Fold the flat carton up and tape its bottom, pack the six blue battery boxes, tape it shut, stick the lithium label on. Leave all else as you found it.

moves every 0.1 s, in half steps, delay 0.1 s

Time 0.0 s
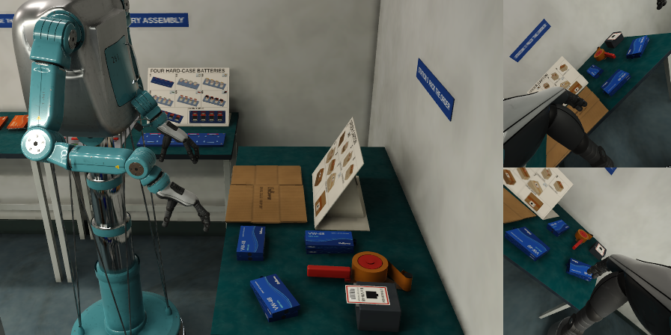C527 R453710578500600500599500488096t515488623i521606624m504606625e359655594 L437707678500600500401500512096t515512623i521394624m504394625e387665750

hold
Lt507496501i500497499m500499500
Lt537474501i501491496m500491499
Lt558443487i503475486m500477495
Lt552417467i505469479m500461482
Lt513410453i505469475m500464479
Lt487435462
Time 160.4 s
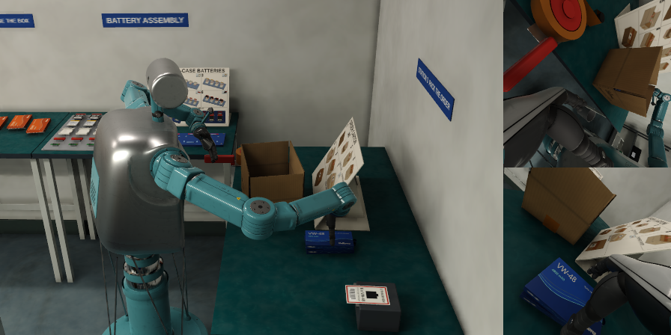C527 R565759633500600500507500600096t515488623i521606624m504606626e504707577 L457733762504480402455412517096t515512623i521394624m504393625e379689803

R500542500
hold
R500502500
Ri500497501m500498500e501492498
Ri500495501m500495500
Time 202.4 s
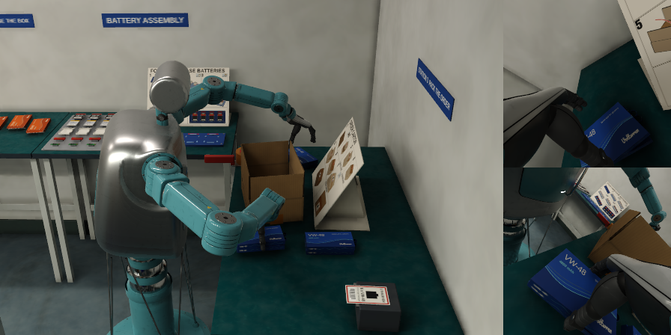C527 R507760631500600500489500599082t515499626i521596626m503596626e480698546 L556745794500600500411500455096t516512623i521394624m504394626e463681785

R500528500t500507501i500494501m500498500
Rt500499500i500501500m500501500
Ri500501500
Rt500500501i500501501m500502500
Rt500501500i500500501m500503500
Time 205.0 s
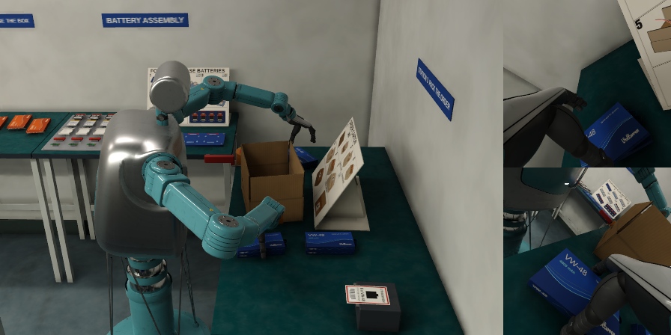C527 R507765631500600500489500599096t515488623i521603625m504606626e481699546 L556745794500600500411500455096t516512623i521394624m504394626e463681785

hold
Rt500502500i500501500
Rt500500501
Rt500499500
R500496500 L496498499497500501500
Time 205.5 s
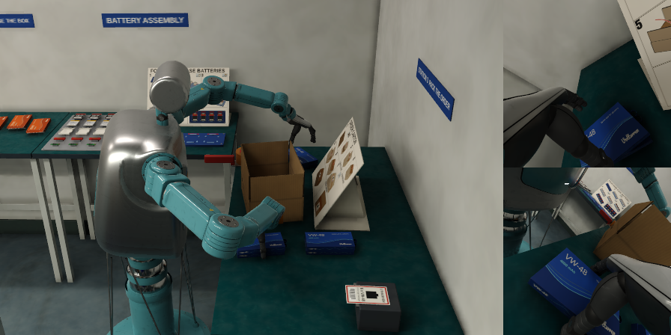C527 R507765631500600500489500599096t515488623i522605624m504606626e481699546 L556745794500600500411500455096t516512623i521394624m504394626e463681785

R500474500e500484496 L483488489479494509500
R500446500e497474492 L465476478457490518500
R500424500e493470491 L458470469444490524500
R500418500501502503500 L456470468441490525500
R506432500501512515500 L457474467443488525500
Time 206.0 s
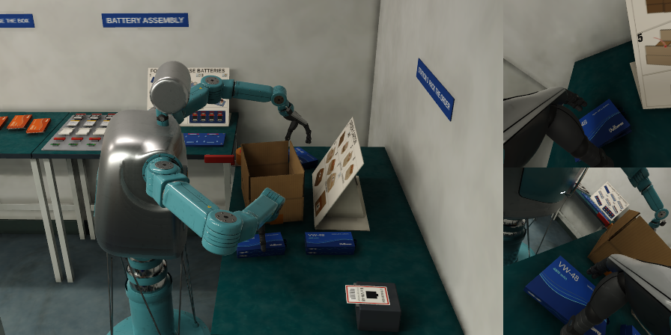C527 R507753631500600500489500599096t515488623i522604625m504606626e479693545 L549740788488594469416474453096t516512623i521394624m504394626e461681786

R514452503499522530500 L456476468443488525500
R519470505499530542500 L457476467444488524500
R520484503500536549500 L455476468444490524500
R520490503500538549500 L453476467443490525500
R520492503500538549500 L453478465441488525500
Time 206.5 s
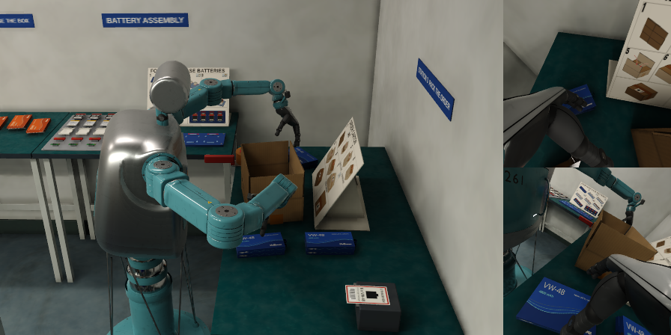C527 R510743631468595504514500599096t515488623i522604625m504606626e483693548 L536732778476563426430436468096t516512623i521394624m504394626e460685787

R520490503500538549500e515500512 L453478465441488525500
R520490503500538549500 L453478465443488525500e475522516
R521492501500538549500 L454480463443488525500
R517494500500538551500 L452480463443488525500e457536522
R517494500500538551500 L450480462443490525500e448548523
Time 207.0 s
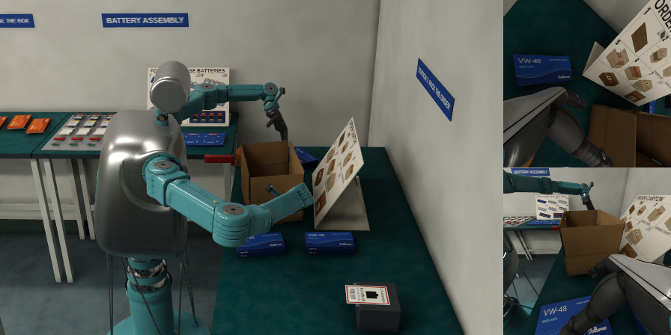C527 R513740633436575520542511590096t515488623i522604625m504606626e486693550 L526725768477518404447416498096t516512623i521394624m504394626e455690791

R516494502499538549500 L454480463447490522500e445548522
R515494501499538549500 L471488476466492515500
R515494501500538549500
R515494499500538549500 L498500499497500501500
R513494501500538549500
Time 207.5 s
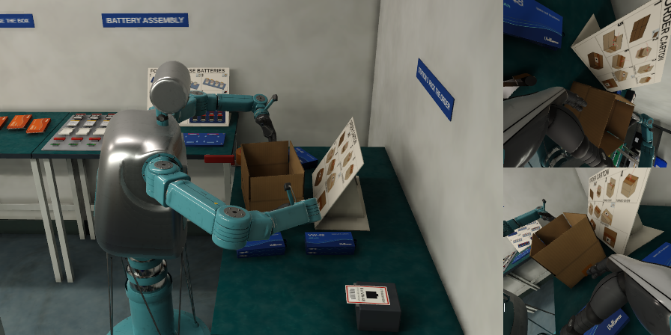C527 R517736634421537548560539570096t515488623i522604625m504606626e486696550 L517720761484480403459412525096t516512623i521394624m504394626e444698795

R511494500500538549500
R510494502500538549500
R510494502500538549500e478518485
R508492501500538549500e473518481
R508492501500538549500e471512480
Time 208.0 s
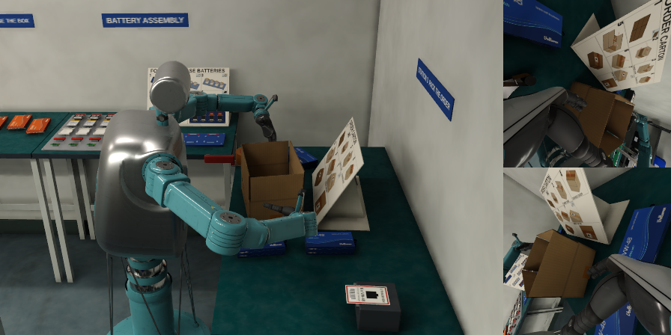C527 R521733636433502574557566549096t515488623i522604625m504606626e480699546 L517720761484480403459412525096t516512623i521394624m504394626e445698795

R508492501500538551500e473504481
R507490503500538551500e471500480
R506490502499536547500e472500483
R504494501500524528500
R502498501500508511500
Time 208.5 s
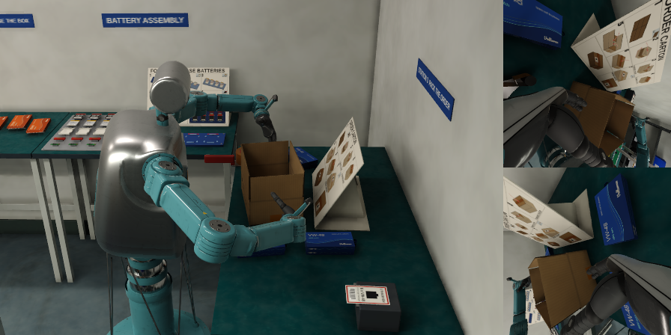C527 R524730637465480592537587533096t515488623i522604625m504606626e474700542 L517720761484480403459412525096t516512623i521394624m504394626e445698795

hold
R502500501500500500500
hold
hold
hold
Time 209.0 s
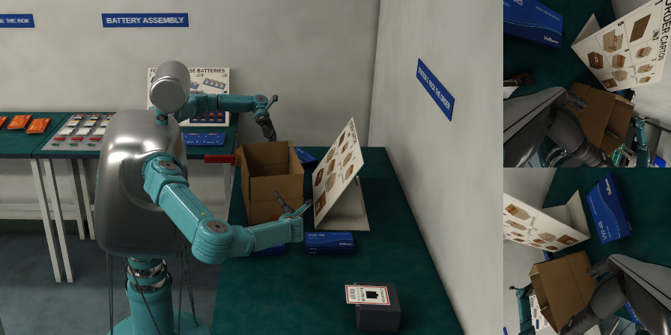C527 R524730637467479592535588532096t515488623i522604625m504606626e474700542 L517720761484480403459412525096t516512623i521394624m504394626e445698795

B493504501
B480512503
B467520504
B460524505
B460524505
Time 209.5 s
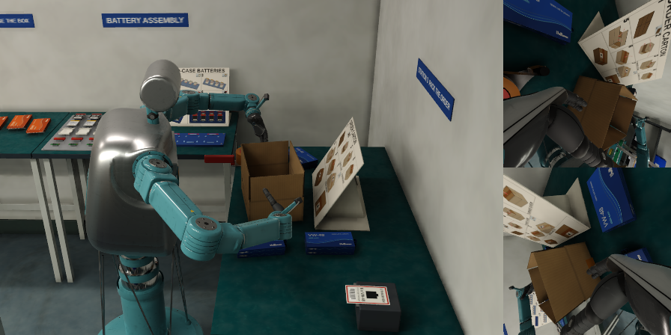C527 R514730642466479592535588533096t515488623i522604625m504606626e467700546 L505720767484480403459412525096t516512623i521394624m504394626e435698798

B467519505
B480512503
hold
R505504498
hold
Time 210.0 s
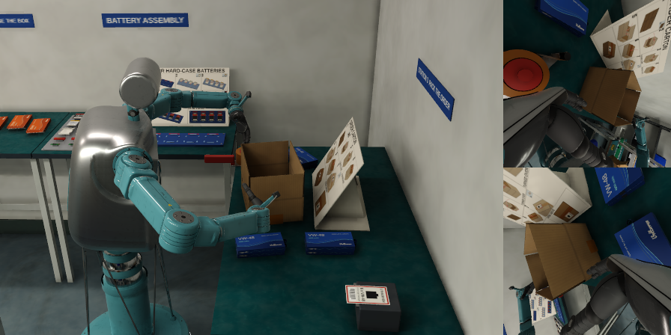C527 R501730649466479592535588533096t515488623i522604625m504606626e453700553 L491720773486480403459412524096t516512623i521394624m504394626e418698805

hold
hold
hold
hold
hold
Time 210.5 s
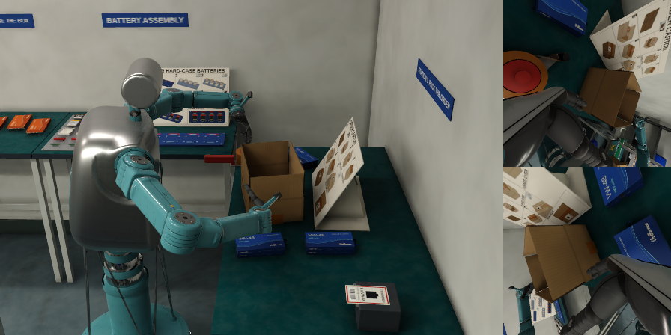C527 R501730649465479592535588533096t515488623i522604625m504606626e453700553 L491720773486480403459412524096t516512623i521394624m504394626e418698805

hold
hold
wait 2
R533506515 L521518474e516518491
R565512527e549530540 L541536449e533538480
R582516533e557542554 L554546437e540548473
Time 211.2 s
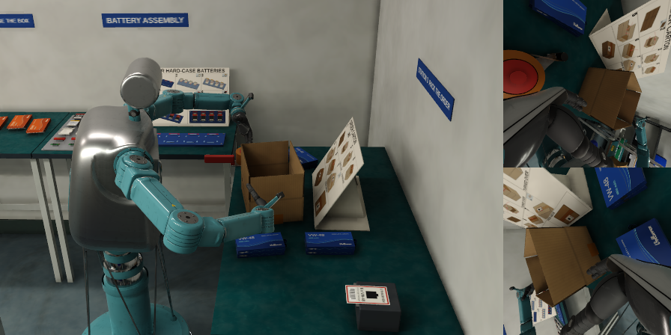C527 R507731652465479591535588533096t515488623i522604625m504606626e458702557 L495723768485480403459412525096t516512623i521394624m504394626e422702803

R576516531498500499500e548542555 L553544439e543540471
R546508520 L548540441e542532469
R517504506 L543536448e538532467
L527524463
L513512482
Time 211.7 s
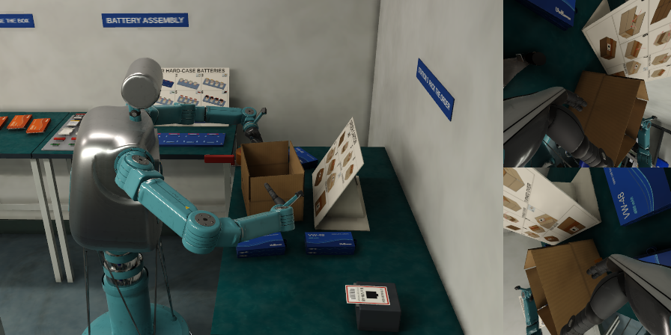C527 R518733656465480591535588533096t515488623i522604625m504606626e465708565 L507733754485479403459412525096t516512623i521394624m504394626e432711795

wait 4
L500500500
hold
hold
R502500518499502508500 L509500482500502506500
R504498534499502515500e514514520 L515498465499502515500
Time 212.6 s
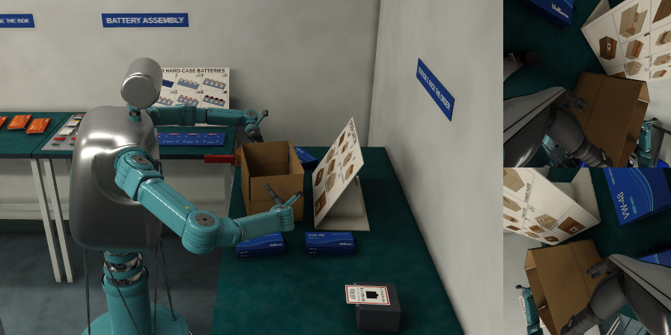C527 R518733657466480592533589532096t515488623i522604625m504606626e465708565 L508733752486479403460412525096t516512623i521394624m504394626e433711794

R504498536 L515498461
R500500528500500504500 L507498471
R498498516 L500500483
hold
Rm501503500 Lm501499500
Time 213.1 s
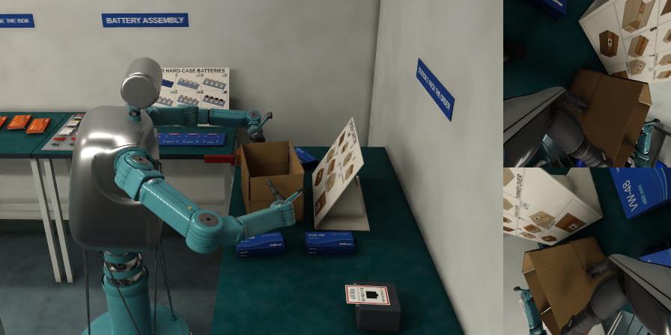C527 R519734662468480592529591530096t515488623i521604625m503604625e467710568 L510733747487480403465409523096t516512623i521395624m503395625e435711793

L501500487496502500500
Lm501498500
Rm501504500
hold
R496488509504498500500 L500490489i501499499
R496472509505498498500m502505500 L498474489496502499500m502497500
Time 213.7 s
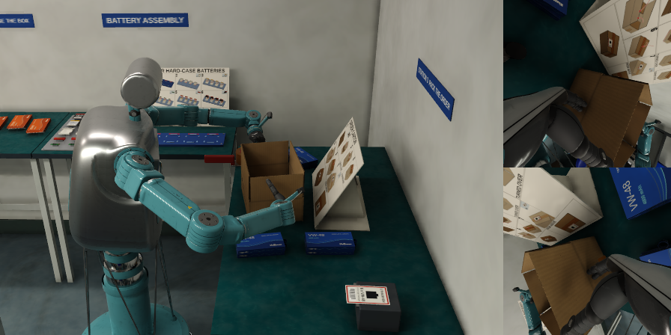C527 R519733662468480593529591530096t516488623i521604625m503606625e467709568 L510733747488480403465409523096t516512623i521394624m504394625e434711793

R494462511506498496500 L498462489496502494500i501501500
R492460510507498494500m502502501 L495460490497504492500i500505502
R492462510505498491500 L496462488495504490500i500508503
R492464510506498489500m502499502 L494466487496502488500i499509503
R490468509510496485500m502497502 L492470488494504483500
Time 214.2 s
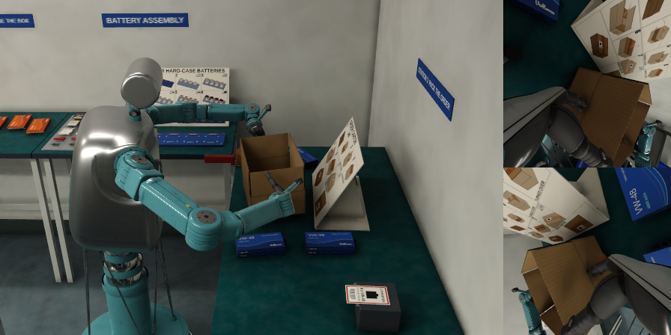C527 R518725661467482593535589530096t515488623i521604625m504611624e466706565 L509724747487482402459411522096t516512623i522397625m504394625e432708796

R486472508512494479500m502496502 L489474489491506477500i499508502
R485478505518492470500m502496502 L486480491489510468500
R482484502524488460500m501496501 L484484492487514456500i500505501
R483488500527484450500m501497501 L483490494484516447500i500505501
R483496500529480447500 L483496494484520440500
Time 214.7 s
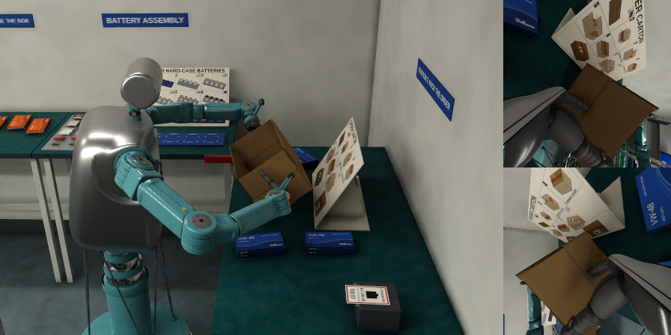C527 R515720660458483589555574540096t515488623i521604625m504605626e464708563 L506720748477483404439426528096t516512623i521402626m505395625e429709797

R485504499528478444500m501502501 L485504494487522439500
R487508499523478445500i500502499m501503500e500554528 L489510494489522440500
R491512501519478443500m501504500e504556536 L491516495492520441500m500494499
R491518501517478444500i500503499m501505500 L491518495497520441500m500493499
R493518502515478444500m501506500 L494518493499520440500m500491499
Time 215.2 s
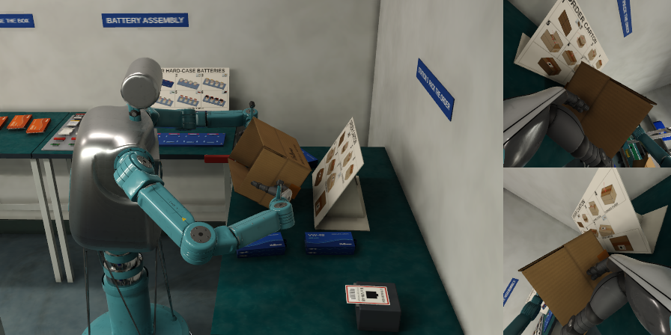C527 R513723657436497577574528562096t516488623i521604625m504602626e462721569 L503724749454498411415472544095t516512623i520406627m504398626e433717792

R495518502512478440500i500504498m501507499 L498516495499520440500
R497518503510478440500m501507499 L500516496502522439500i501499500m501489499
R499516504508478439500m501507498 L502516494504522439500i501495499
R501514503506480440500i501503499 L502514494508520441500i501490498m502488498
R502514505505482442500m500508498 L503512493509518442500i500489497m502487498
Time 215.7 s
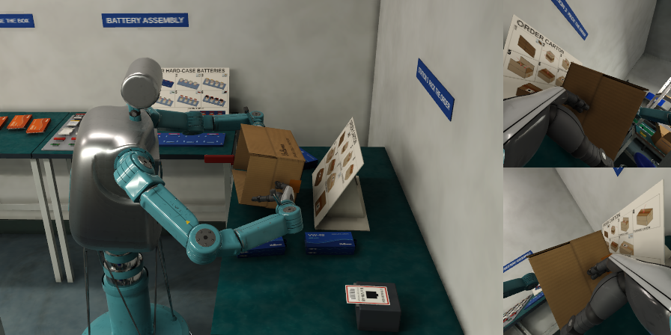C527 R513729655432528568567485573096t516488623i520603625m505604626e466725576 L503729751448528419419515557096t516512623i521403627m503397626e441717785

R502512505502482443500i502505498m499508498 L505510493509516442500i500489497
R502510507500484442500i502506498m499508498e518494515 L505510491511516444500i500490496m502489498
R503508508500484444500e514490509 L505508491512514445500i500490496
R503508508498486444500i503508497m499509498 L505508491512514445500i500490496
R505506508496486443500 L507506492514514446500m502491499
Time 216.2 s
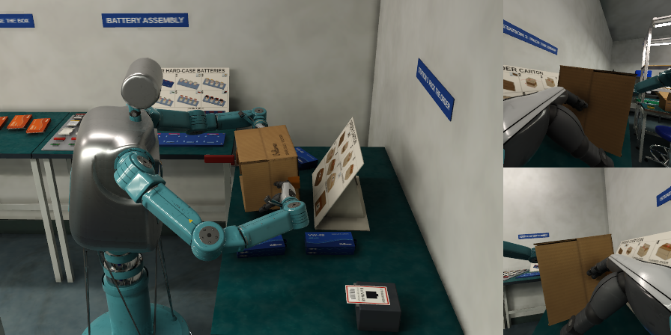C527 R516733654448558562544456578096t516488623i520603625m505606625e468724578 L505733752463559428440544567096t516512623i521398625m504393625e443716784

R505506508496486443500i503508497 L508504490517512444500i500490496
R505506508496488438500i503508497m498508499 L508504490520510441500i500490496e485498518
R505508508493488435500i503509496 L508508490522510438500i500489495e480500520
R505510508490490432500i504510496 L508510490524510436500e473508520
R505512508490492430500 L508514490525508435500i500488495e466516521
